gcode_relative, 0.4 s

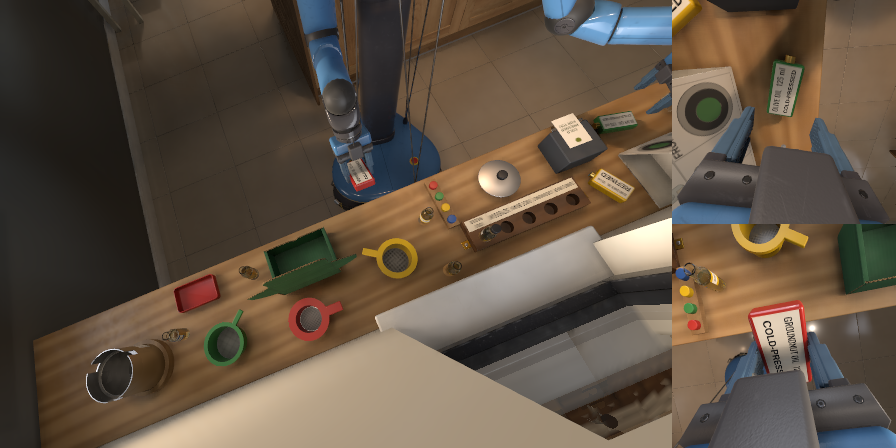R 409 -200 965, 41 7 -91, 17 -99 0, 55. L 367 638 928, 0 0 -100, -100 7 0, 72. Base. Camera 780 -260 1741, -30 -4 -95, 20 97 -10

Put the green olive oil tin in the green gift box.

T1 G91 G1 X0.0 Y0.0 Z0.0 A0.0 B0.0 C0.0 S38.0
T2 G91 G1 X0.5 Y-2.4 Z-28.9 A0.3 B-0.4 C-0.6 S72.2
